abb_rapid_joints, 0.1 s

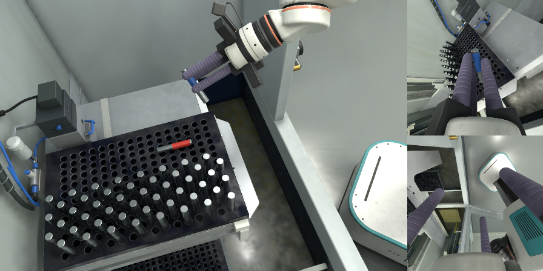R joints 136 17 81 100 100 107 -135, 430 64 291, 0 0 -100, 0 -100 0, 116. L joints 150 2 -19 111 37 25 119, 700 518 173, 67 55 -50, 33 -83 -46, 22. Torso joints 791. Camera 413 882 660, 34 -44 -83, -86 -50 -9
T_ROB_R: MoveAbsJ [136.0,16.7,80.5,100.2,99.9,106.7,-135.0], vmax, fine, tool0;
T_ROB_R: g_MoveTo 116.0;
T_ROB_L: MoveAbsJ [150.0,2.0,-18.9,110.8,36.8,25.0,118.8], vmax, fine, tool0;
T_ROB_L: g_MoveTo 21.9;
Set_torso [791.0];

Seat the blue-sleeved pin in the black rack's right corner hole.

T_ROB_R: MoveAbsJ [136.0,16.6,80.5,100.1,99.9,106.8,-135.1], vmax, fine, tool0;
T_ROB_L: MoveAbsJ [150.1,10.5,-14.4,114.2,21.8,41.1,124.3], vmax, fine, tool0;
T_ROB_L: g_MoveTo 0.4;
